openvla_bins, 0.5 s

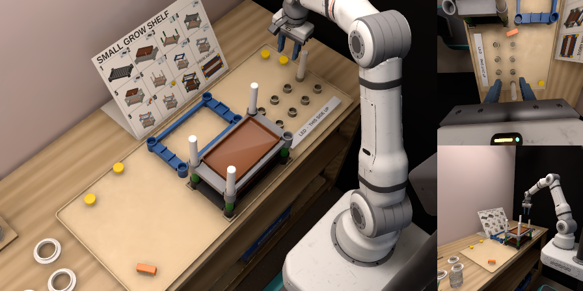R 204 -276 1440, -1 56 83, -77 -53 35, 40. Base. Camera 1286, 0 -55 -83

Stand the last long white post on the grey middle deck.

177 96 200 128 128 128 92 128 128 128
